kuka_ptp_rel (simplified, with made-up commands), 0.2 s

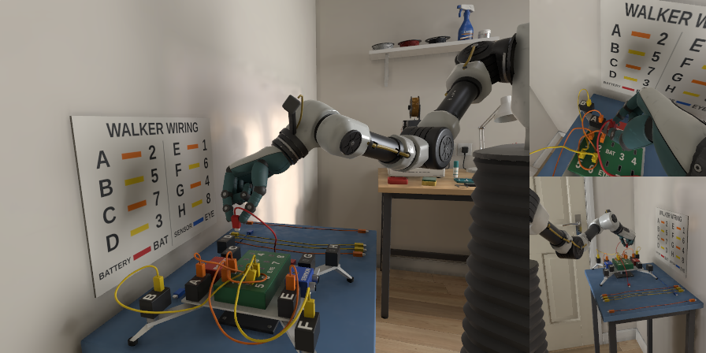R joints 49 2 56 -21 -59 71, 734 -295 173, 46 22 -86, 52 -85 7, 1, tips 15 35 124, 16 59 126, 6 45 64, -10 43 57, -22 42 52. Torso joints 370. Base. Camera 1012 151 324, -60 -78 -16, -79 61 -4

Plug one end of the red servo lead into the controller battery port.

PTP_REL {A1 -1.06, A2 -0.06, A3 -4.40, A4 -1.41, A5 4.37, A6 6.79}
GRIP(0.0)
SET_index({index_x 0.1, index_y -1.5, index_z -0.7})
